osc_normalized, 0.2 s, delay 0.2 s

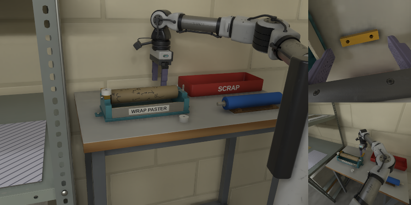R 781 330 56, 0 2 -100, 96 28 0, 92. Camera -228 385 350, 94 -4 -35, -3 -100 3

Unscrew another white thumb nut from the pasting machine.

[-0.164, 0.129, 0.137, -0.001, 0.012, -0.538, 0.09]
